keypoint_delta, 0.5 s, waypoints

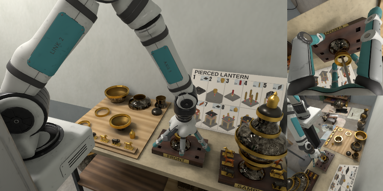R 130 554 607, 3 97 22, 14 -22 96, 98, tips 0 -55 147, 106 -34 135, 36 46 147, -35 46 147, -101 -33 139. Base. Camera 641, -2 48 88, 100 5 0

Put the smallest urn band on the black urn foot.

R500515502501500504500501495t500500500i499500500m498499500r502500500l495498496 B500500500
